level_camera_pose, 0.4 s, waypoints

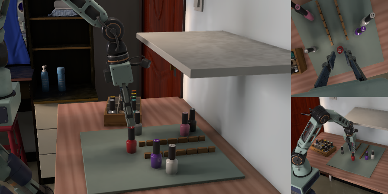R -49 407 1083, 17 99 2, 15 0 -99, 35. Base. Camera 536, 0 30 95, 100 0 0
R488602521517599502515500401035 B500500500

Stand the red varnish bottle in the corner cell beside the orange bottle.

R489610521517598502515500401035
